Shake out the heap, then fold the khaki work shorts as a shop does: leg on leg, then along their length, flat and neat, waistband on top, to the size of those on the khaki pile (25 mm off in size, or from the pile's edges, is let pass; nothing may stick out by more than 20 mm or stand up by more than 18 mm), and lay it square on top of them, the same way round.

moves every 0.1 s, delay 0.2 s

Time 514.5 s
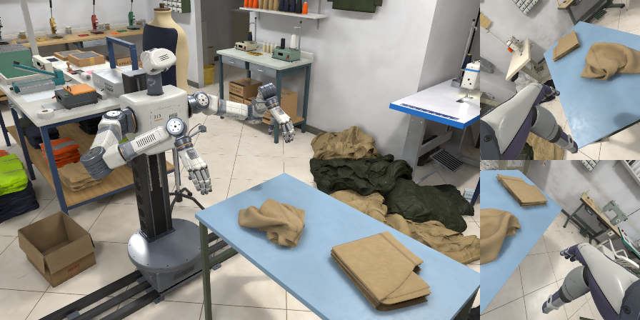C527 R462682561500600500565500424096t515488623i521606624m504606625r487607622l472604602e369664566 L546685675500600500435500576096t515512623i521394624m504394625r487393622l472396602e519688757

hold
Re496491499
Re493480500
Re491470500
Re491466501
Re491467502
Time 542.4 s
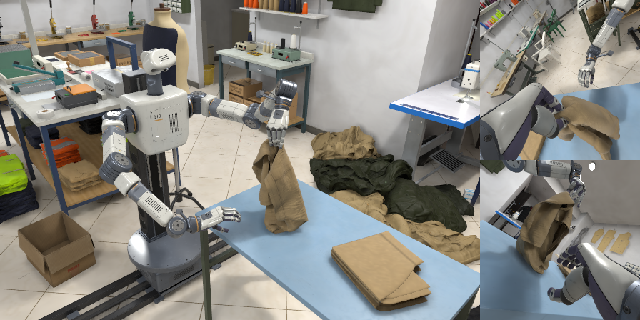C527 R491727560572565526560424523056t515511624i522582626m504582625r487583621l473585609e383671569 L532657598500600500535500594000t516467623i521453624m503456624r488453622l472412610e517659677

L502448517495497502500
L500447519495497501500
L499448520495498501500
L498448521495498501500
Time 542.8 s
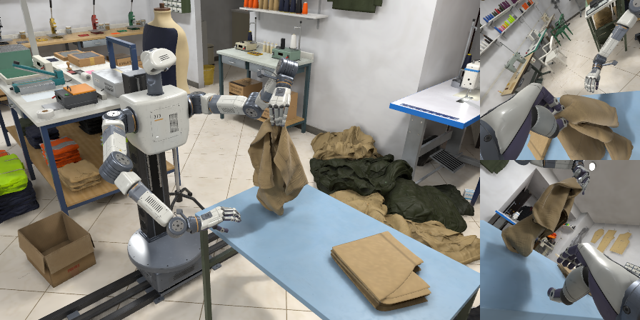C527 R491728560572565526560424523056t515511624i522582626m504582625r487583621l473585609e383671569 L534637603498600494531506595000t516467623i521453624m503456624r488453622l472412610e517646679

L498449521496497502500
L498455519496497501500
L498461516497498501500
L498471513497499501500
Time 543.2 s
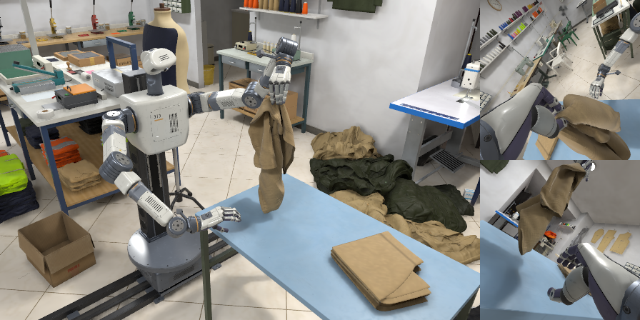C527 R491727560572565526560424523056t515511624i522582626m504582625r487583621l473585609e383671569 L533620610497599488528512595000t516467623i521453625m503456624r488453622l472412610e516635682

L498479509
L499489505499499500500
L500495502
hold
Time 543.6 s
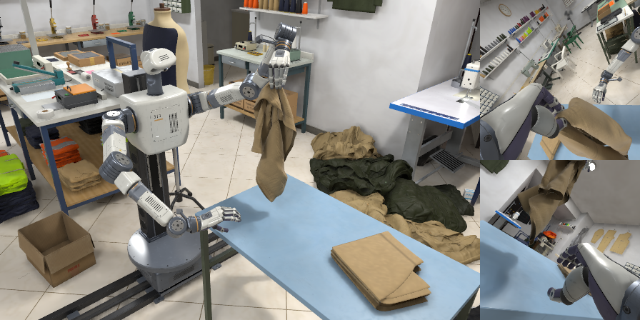C527 R491727560572565526560424523056t515511624i522582626m504582625r487583621l473585609e383671569 L532605616495599484525517595000t516467623i521453625m503456624r488453622l472412610e513626684

hold
hold
hold
hold
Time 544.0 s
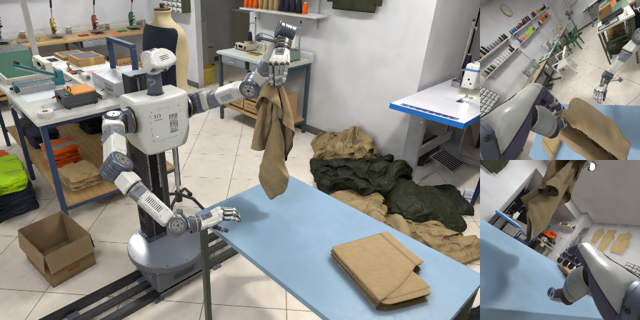C527 R491727560572565526560424523056t515511624i522582626m504582625r487583621l473585609e383671569 L532604616496598483525517595000t516467623i521453625m503456624r488453622l472412610e513625684

hold
hold
hold
hold
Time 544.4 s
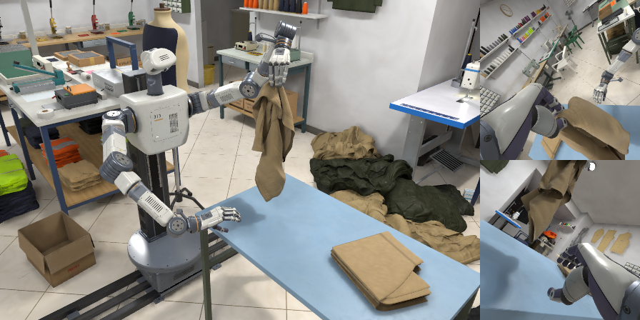C527 R491727560572565526560424523056t515511624i522582626m504582625r487583621l473585609e383671569 L532604616496599483525517595000t516467623i521453625m503456624r488453622l472412610e513625684

hold
hold
hold
hold
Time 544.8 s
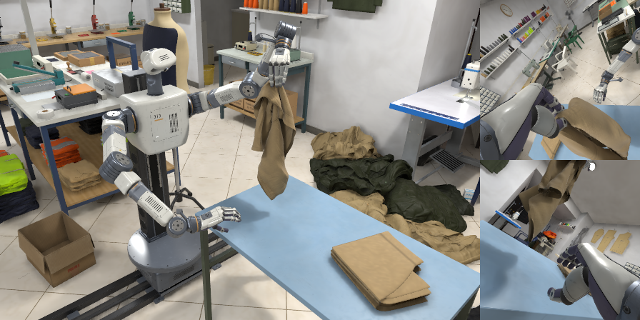C527 R491727560572565526560424523056t515511624i522582626m504582625r487583621l473585609e383671569 L532604616496599483525517595000t516467623i521453625m503456624r488453622l472412610e513625684

hold
hold
hold
hold
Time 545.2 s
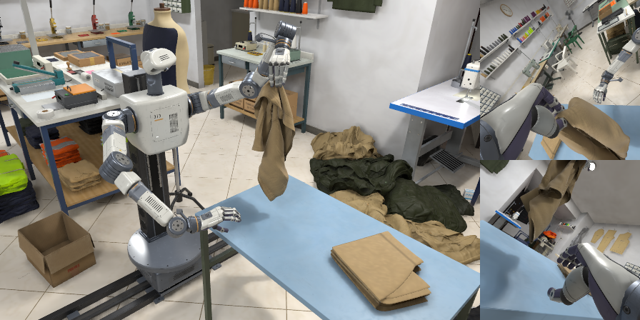C527 R491727560572565526560424523056t515511624i522582626m504582625r487583621l473585609e383671569 L532604616496599483525517595000t516467623i521453625m503456624r488453622l472412610e513625684

hold
hold
hold
hold
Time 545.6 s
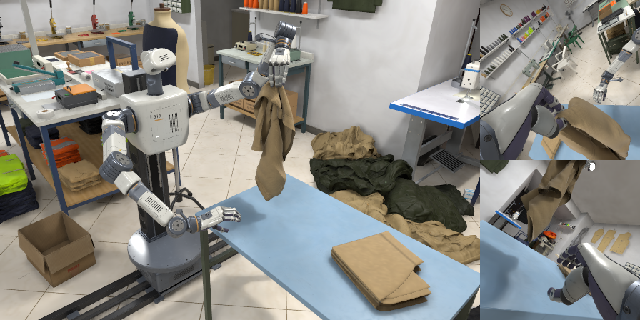C527 R491727560572565526560424523056t515511624i522582626m504582625r487583621l473585609e383671569 L532604616496599483525517595000t516467623i521453625m503456624r488453622l472412610e513625684

hold
hold
hold
hold
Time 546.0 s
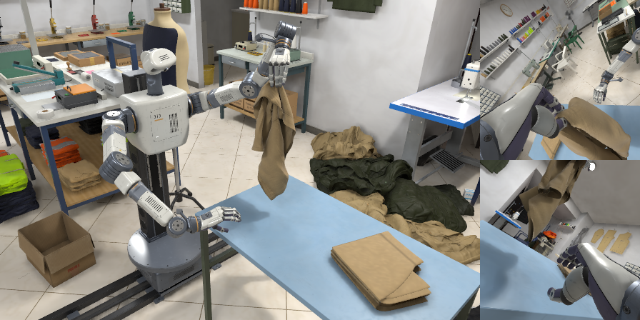C527 R491727560572565526560424523056t515511624i522582626m504582625r487583621l473585609e383671569 L532604616496599483525517595000t516467623i521453625m503456624r488453622l472412610e513625684

hold
hold
hold
hold
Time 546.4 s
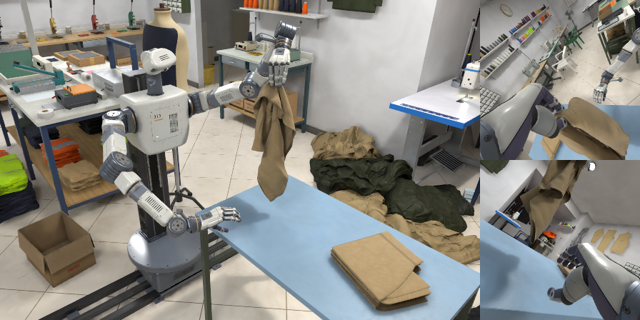C527 R491727560572565526560424523056t515511624i522582626m504582625r487583621l473585609e383671569 L532604616496599483525517595000t516467623i521453625m503456624r488453622l472412610e513625684

hold
hold
hold
hold
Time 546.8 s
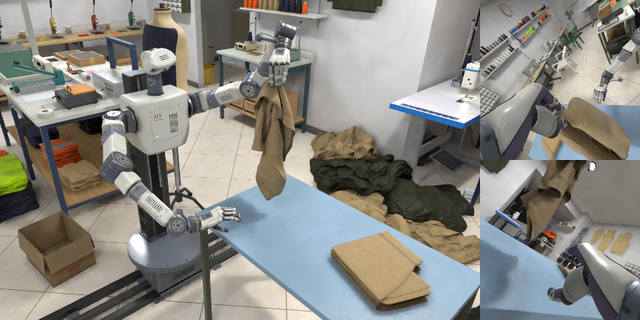C527 R491727560572565526560424523056t515511624i522582626m504582625r487583621l473585609e383671569 L532604616496599483525517595000t516467623i521453625m503456624r488453622l472412610e513625684

hold
hold
hold
hold
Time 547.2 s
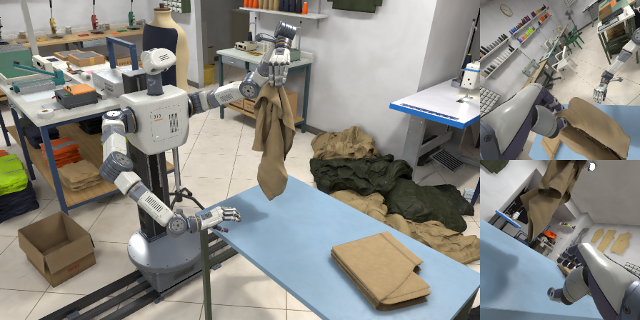C527 R491727560572565526560424523056t515511624i522582626m504582625r487583621l473585609e383671569 L532604616496599483525517595000t516467623i521453625m503456624r488453622l472412610e513625684

hold
hold
hold
hold
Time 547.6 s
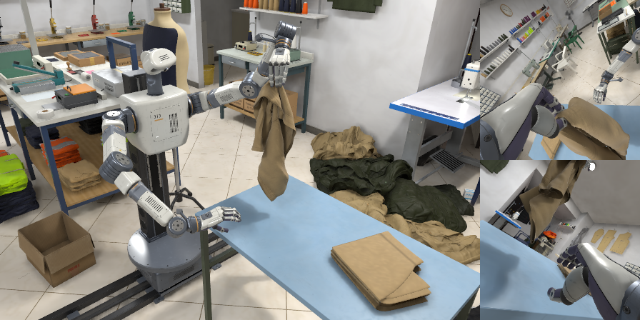C527 R491727560572565526560424523056t515511624i522582626m504582625r487583621l473585609e383671569 L532604616496599483525517595000t516467623i521453625m503456624r488453622l472412610e513625684

hold
hold
hold
hold
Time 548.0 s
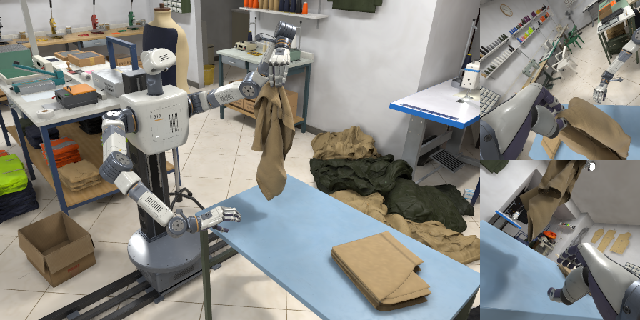C527 R491727560572565526560424523056t515511624i522582626m504582625r487583621l473585609e383671569 L532604616496599483525517595000t516467623i521453625m503456624r488453622l472412610e513625684

hold
hold
hold
hold
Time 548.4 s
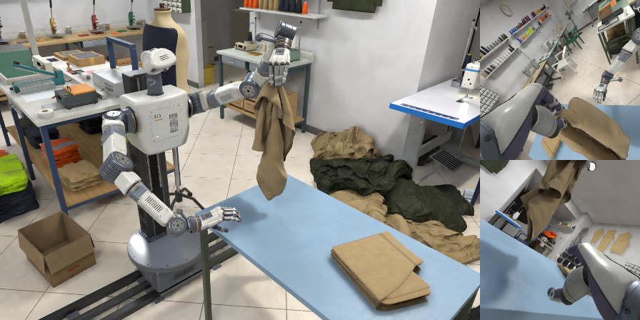C527 R491727560572565526560424523056t515511624i522582626m504582625r487583621l473585609e383671569 L532604616496599483525517595000t516467623i521453625m503456624r488453622l472412610e513625684

hold
hold
hold
hold
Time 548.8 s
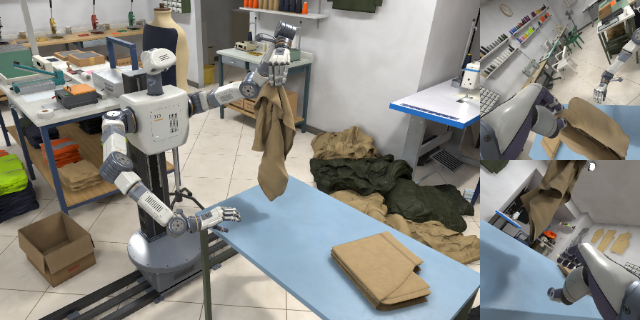C527 R491727560572565526560424523056t515511624i522582626m504582625r487583621l473585609e383671569 L532604616496599483525517595000t516467623i521453625m503456624r488453622l472412610e513625684

hold
hold
hold
hold
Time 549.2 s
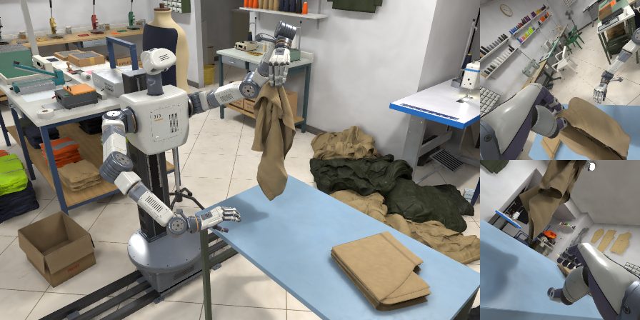C527 R491727560572565526560424523056t515511624i522582626m504582625r487583621l473585609e383671569 L532604616496599483525517595000t516467623i521453625m503456624r488453622l472412610e513625684

hold
hold
hold
hold
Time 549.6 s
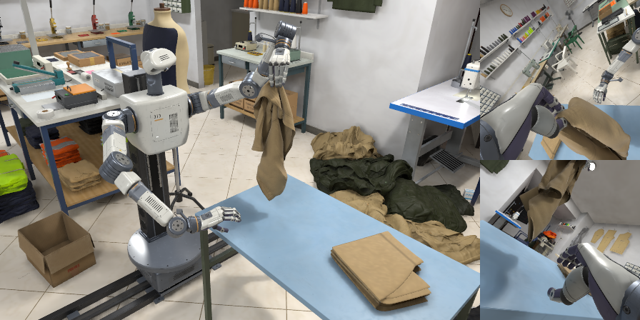C527 R491727560572565526560424523056t515511624i522582626m504582625r487583621l473585609e383671569 L532604616496599483525517595000t516467623i521453625m503456624r488453622l472412610e513625684

hold
hold
hold
R500499500
R500498500
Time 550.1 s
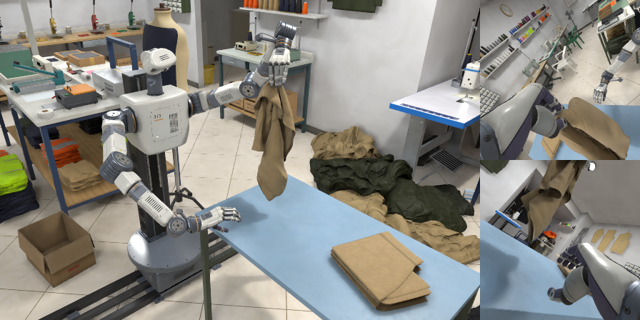C527 R491727560572565526560424523056t515511624i522582626m504582625r487583621l473585609e383671569 L532604616496599483525517595000t516467623i521453625m503456624r488453622l472412610e513625684

R500495500e500495500 Le504500502
R500491500e500491500 Le507502502
R500487500e500487500 L500500501e509503502
R500485501e500485500 Le509504502
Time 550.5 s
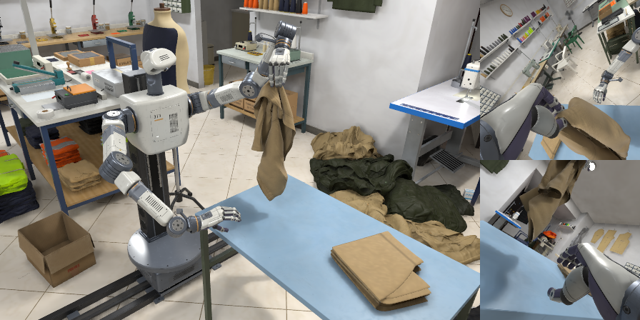C527 R491727560572565526560424523056t515511624i522582626m504582625r487583621l473585609e383670569 L532604616496599483525517595000t516467623i521453625m503456624r488453622l472412610e514625684

R500483500e500482500 Le509503502
R500480500e500480500 Le509502502
R500478500e500478500 Le509502502
R500477501e500477500 Le509501503
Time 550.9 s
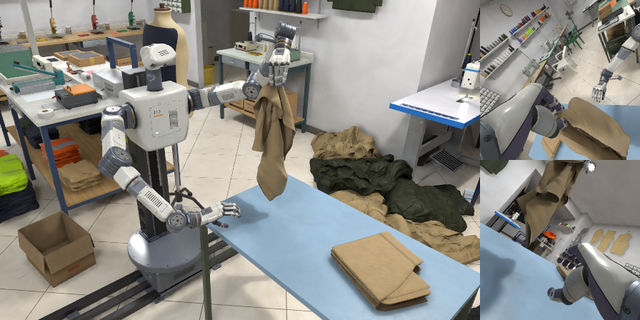C527 R491721560572565526560424523056t515511624i522582626m504582625r487583621l473585609e383665569 L532604616496599483525517595000t516467623i521453625m503456624r488453622l472412610e517627685

R499476500e500476500 Le509500504
R499476500e500476500 Le508500504
R500476500e500476500 Le507499504
R500477500e501477500 Le506499505
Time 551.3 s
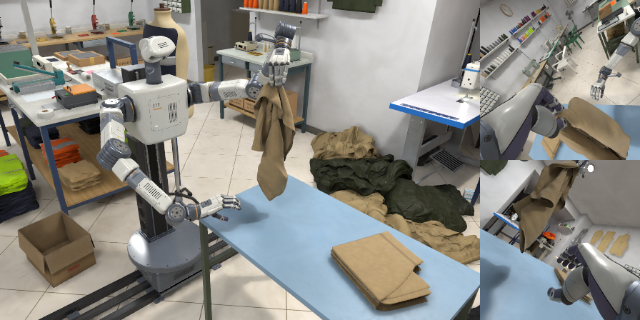C527 R491714560572565526560424523056t515511624i522582626m504582625r487583621l473585609e383656569 L532604616496599483525517595000t516467623i521453625m503456624r488453622l472412610e521627686

R500479500e501479500 Le505498504
R500481500e500481500 Le504497504
R500484500e500484500 L500499500e503497503
R500486500e500486500 L500498500e502497503
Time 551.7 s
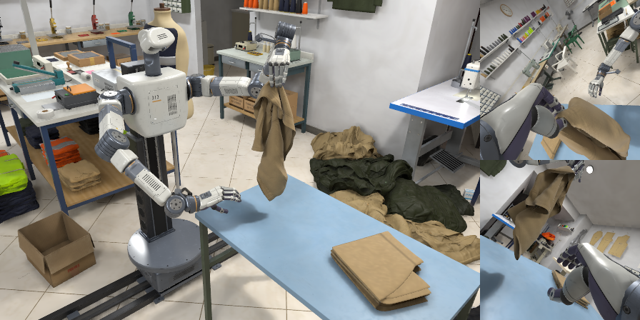C527 R491704560572565526560424523056t515511624i522582626m504582625r487583621l473585609e383647569 L532604616496599483525517595000t516467623i521453625m503456624r488453622l472412610e523627688

R500488500e500489500 Le501497502
R499493500e500493500
hold
R500499500
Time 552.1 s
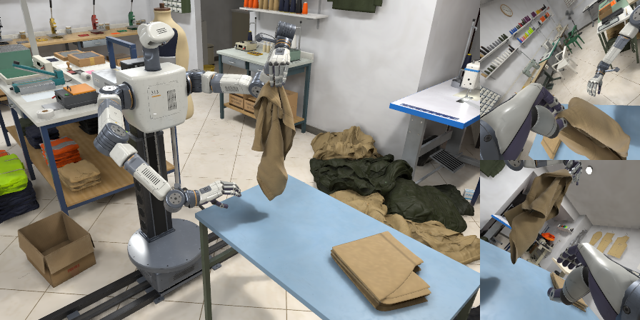C527 R491698560572565526560424523056t515511624i522582626m504582625r487583621l473585609e383642569 L532604616496598483525517595000t516467623i521453625m503456624r488453622l472412610e524627689

hold
hold
hold
hold
R500499501502500501500t500494500i499505499m500506500r500506500l500505500 L498499501500502500500
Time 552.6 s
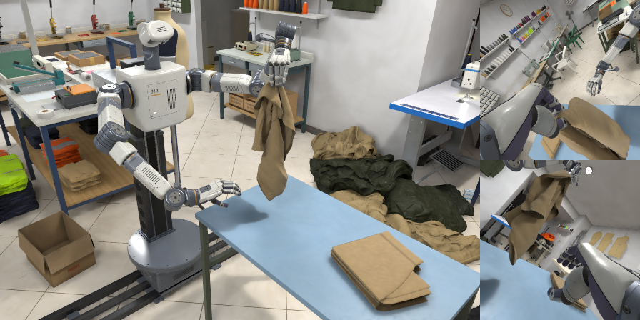C527 R491697560572565526560424523056t515511624i522582626m504582625r487583621l473585609e383641570 L532604616496599483525517595000t516467623i521453625m503456624r488453622l472412610e524627689

R500500502504500502500t500490500i499510499m500510500r500510500l500506499 L497500502500504500500e502497504
R500500503507499503500i500509500 L496501503500507500500e502498506
R501500503509499504500l500504499 L495502505500508500500e503497507
R501500504511499505500 L494503506500511500500e503496507
R501499505513499506500 L493502506500512500500e503495508
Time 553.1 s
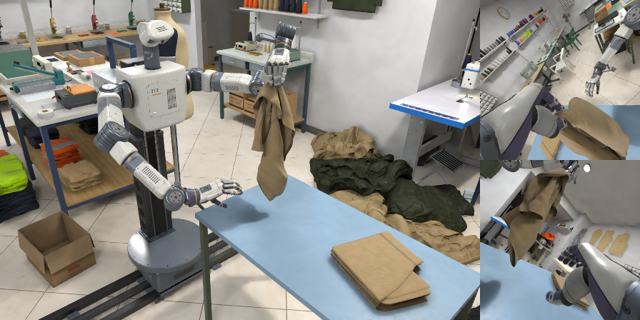C527 R491697561570565530562424520073t515503624i521591625m504591625r487591621l473588609e384640570 L531604617495599484529517594000t516467623i521453625m503456624r488453622l472412610e524626691

R501500505514498507500 L493502506500513500500e503494509
R502500506514498507500 L492503507500513500500e503495508
R502501506514498507500 L492504507501514500500e502494507
R502501506514499507500e504506502 L492504507501514500500e502493506
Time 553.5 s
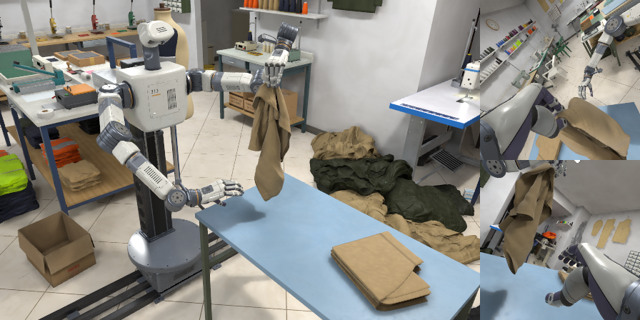C527 R491697562566564540567426510076t515502624i521592626m504592625r487592621l473592608e387640570 L529606619493598484541517590000t516467623i521453625m503456624r488453622l472412610e526625694

R501501506515498507500e504507502 L492503506500514499500e502496504
R501500505514498507500 L492503506500513499500e501495503
R501500505514498507500 L492504506500514500500e500497503
R502501505514499507500 L493503507501514500500e500493504
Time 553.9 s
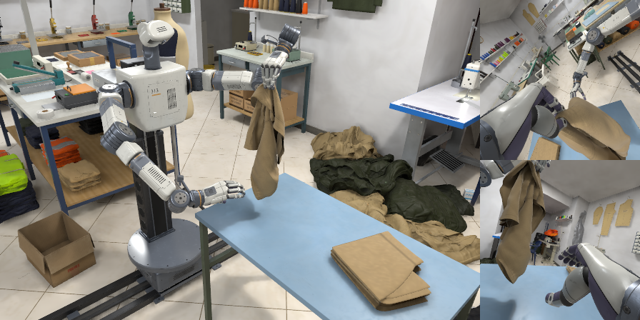C527 R492698565558561554574433497076t515502624i521592626m504592625r487592621l473592608e389642572 L526608622490599486558517580000t516467623i521453625m503456624r488453622l472412610e526623696

R502501507515499507500 L493504507501514500500e500493504
R502501506514499507500 L492502506500513500500e501491505
R501501506514498507500 L491503506500513500500e500495504
R501501506514498507500 L491503507500513500500e500496500
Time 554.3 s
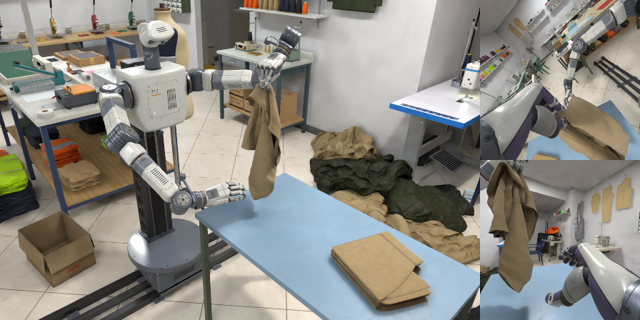C527 R492698568551554567580442486076t515502624i521592626m504592625r487592621l473592608e392643573 L523609624489599489572516568000t516467623i521453625m503456624r488453622l472412610e527621697

R501501506514498507500e503511503 L492504507501514499500e499496499
R502501505514499507500 L492503506501514500500e498495500
R501502506514499507500 L492504506501514500500e499492501
R501501506514498507500 L492503506500513500500e500491501
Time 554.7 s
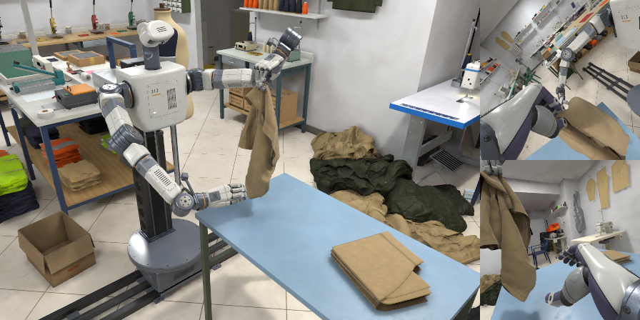C527 R492698571544546577586453479076t515502624i521592626m504592625r487592621l473592608e395646575 L520611627487599491582516554000t516467623i521453625m503456624r488453622l472412610e527619698

R501501507514498507500 L492503507500513499500e500491502
R502502507514498507500 L492504507500514499500e499493501
R502501507515499506500 L492504507501514500500e498496498
R502501506515499507500 L492503506500514500500e498498496
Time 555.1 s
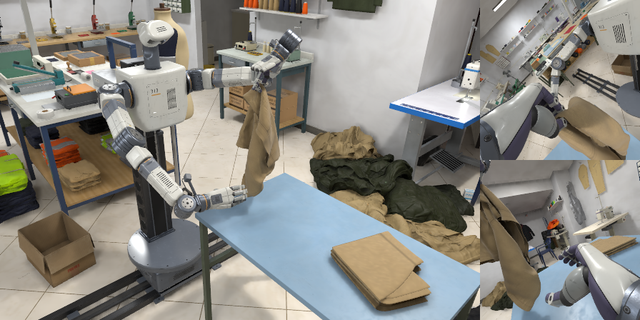C527 R493698573539535585590466473076t515502624i521592626m504592625r487592621l473592608e397649576 L517612629486599493591515539000t516467623i521453625m503456624r488453622l472412610e526617699

R501502506514499507500 L492503506500513500500e499496497
R501502506514498507500 L492503506500514500500e498491502
R501502507514498506500 L492503507501514500500e498485503
R501502507514498506500 L492504506501513499500e497483505
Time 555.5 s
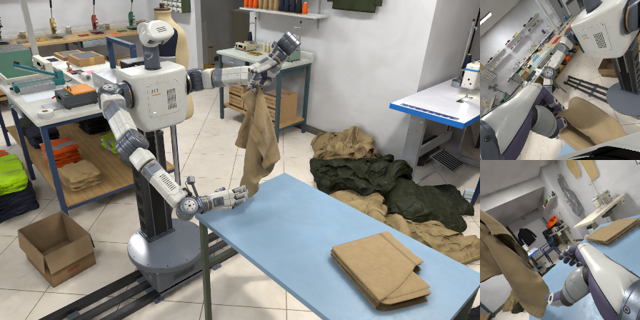C527 R493698576535521591593480469076t515502624i521592626m504592625r487592621l473592608e399652578 L514614631485599496596515522000t516467623i521453625m503456624r488453622l472412610e526615698

R501501506513499506500e499508502 L492503505500512499500e498482505
R500501506510499506500 L494502504500510499500e497485504
R500500504508499504500 L495501504500508500500e497487505
R500501503506499503500 L497501503500505500500e498490503
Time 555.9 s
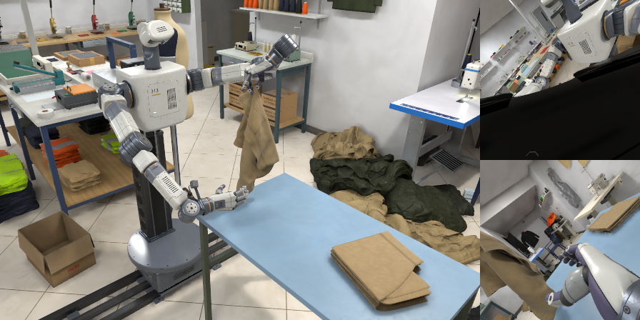C527 R493698579531507595595493469076t515502624i521592626m504592625r487592621l473592608e401655580 L511616634486599499599514505000t516467623i521453625m503456624r488453622l472412610e525610700

L499501502500503500500e499495501
Le499497500
hold
L499499500
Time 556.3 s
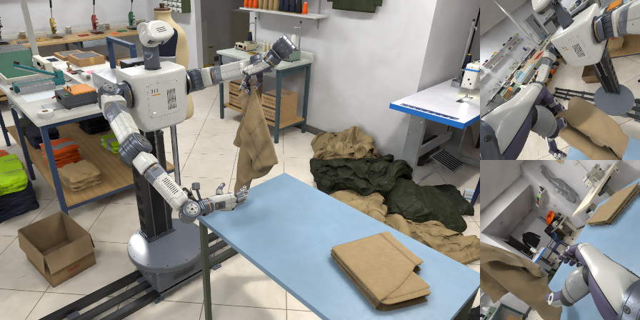C527 R493698580530500595595500470076t515502624i521592626m504592625r487592621l473592608e401656581 L510616635486599500599514497000t516467623i521453625m503456624r488453622l472412610e525606701

hold
hold
hold
hold
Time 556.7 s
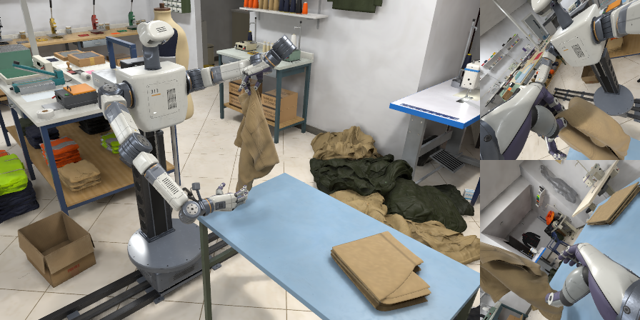C527 R493698580530500595595500470076t515502624i521592626m504592625r487592621l473592608e401656581 L510617635486599501599514497000t516467623i521453625m503456624r488453622l472412610e524605701

hold
hold
hold
L500499500
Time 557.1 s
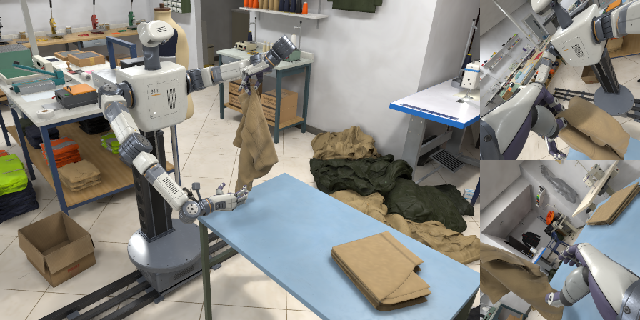C527 R494698580530500595595500470076t515502624i521592626m504592625r487592621l473592608e401656581 L510617635486599501599514497000t516467623i521453625m503456624r488453622l472412610e524605701

hold
hold
hold
hold
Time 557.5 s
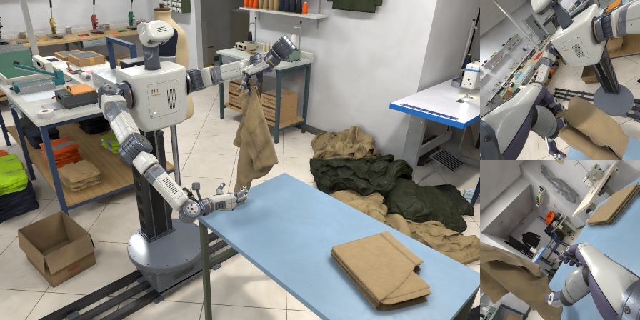C527 R494698580530500595595500470076t515502624i521592626m504592625r487592621l473592608e401656581 L510617635486599501599514497000t516467623i521453625m503456624r488453622l472412610e524605701

hold
hold
hold
hold
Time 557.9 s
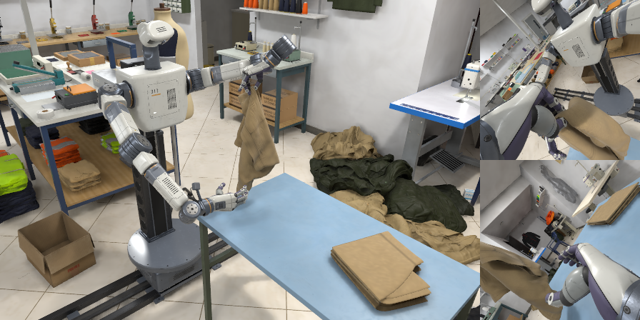C527 R493698580530500595595500470076t515502624i521592626m504592625r487592621l473592608e401656581 L510617635486599501599514497000t516467623i521453625m503456624r488453622l472412610e524605701

hold
hold
hold
hold
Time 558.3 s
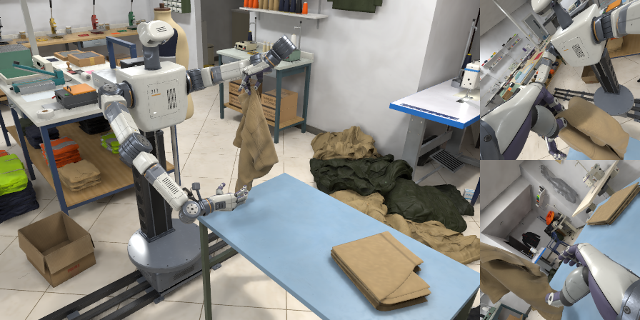C527 R493698580530500595595500470076t515502624i521592626m504592625r487592621l473592608e401656581 L510617635486599501599514497000t516467623i521453625m503456624r488453622l472412610e524605701

hold
hold
hold
hold
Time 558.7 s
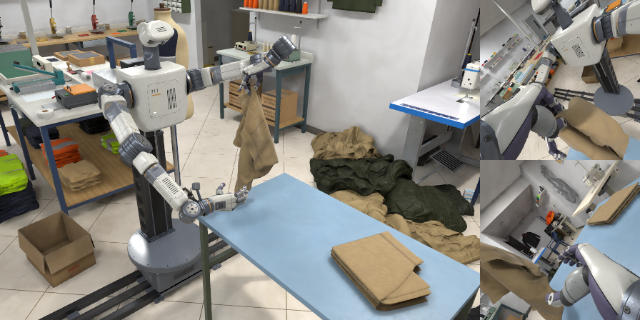C527 R494698580530500595595500470076t515502624i521592626m504592625r487592621l473592608e401656581 L510617635486599501599514497000t516467623i521453625m503456624r488453622l472412610e524605701

hold
hold
hold
hold
